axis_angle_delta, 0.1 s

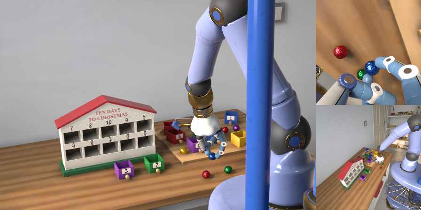R 372 63 62, 11 -20 -97, 48 -85 23, 30, tips 0 28 103, 18 10 149, -18 9 150. Base. Camera -856 625 683, 90 -29 -32, -32 -95 -5

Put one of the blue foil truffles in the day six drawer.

position: 3.5 -1.8 2.7; rotation: -0.34 -0.15 0.93 0.7; gripper: 2.7; thumb: 0.0 0.0 0.0; index: -0.2 0.0 0.0; middle: 0.3 -0.1 -0.1
base: 0.0 0.0 0.0
